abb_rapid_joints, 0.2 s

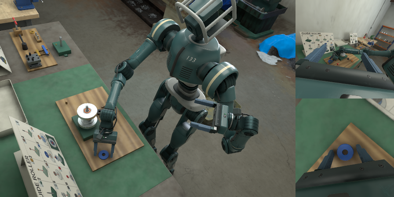R joints 59 -3 -66 47 -125 58 -7, 601 86 26, 30 37 -88, 78 -62 0, 70. L joints 5 38 54 132 -65 84 -15, 327 307 423, 62 -78 -7, -78 -62 6, 110. Torso joints 481. Base. Camera 918 606 1095, -50 -48 -72, -79 59 15
T_ROB_R: MoveAbsJ [59.4,-3.2,-66.4,47.4,-125.3,57.7,-7.3], vmax, fine, tool0;
T_ROB_R: g_MoveTo 70.0;
T_ROB_L: MoveAbsJ [5.0,38.5,53.7,131.7,-64.9,83.5,-15.1], vmax, fine, tool0;
T_ROB_L: g_MoveTo 110.0;
Set_torso [481.2];
Set_base [0.0,0.0,0.0];

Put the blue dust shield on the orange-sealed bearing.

T_ROB_R: g_MoveTo 30.0;
